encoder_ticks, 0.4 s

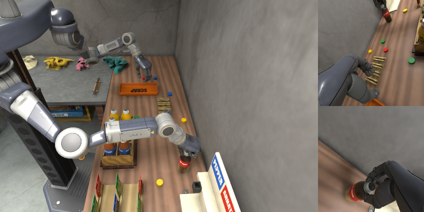R joints 15 66 -65 42 50 -51 9, 719 -121 138, 1 0 -100, 96 26 0, 23, tips 15 24 124, 24 62 125, 7 62 126, -10 40 64, -21 39 57. L joints 88 46 -69 107 66 -84 -26, 426 332 200, 0 0 -100, -86 50 0, 37, tips 15 -21 124, 24 -73 125, 6 -73 125, -10 -41 66, -22 -39 60. Torso joints 655. Base. Camera 636 -624 834, -8 75 -66, 99 14 4
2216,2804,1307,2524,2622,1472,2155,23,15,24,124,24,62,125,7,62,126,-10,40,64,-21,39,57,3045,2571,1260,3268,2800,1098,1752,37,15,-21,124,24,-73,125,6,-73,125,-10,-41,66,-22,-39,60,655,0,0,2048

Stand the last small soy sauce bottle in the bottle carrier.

2229,2807,1304,2589,2607,1434,2182,7,16,35,122,23,57,124,6,56,123,-10,40,59,-21,39,54,3046,2571,1260,3269,2801,1098,1751,37,15,-21,124,24,-73,125,7,-73,125,-10,-40,65,-21,-39,60,655,0,0,2048
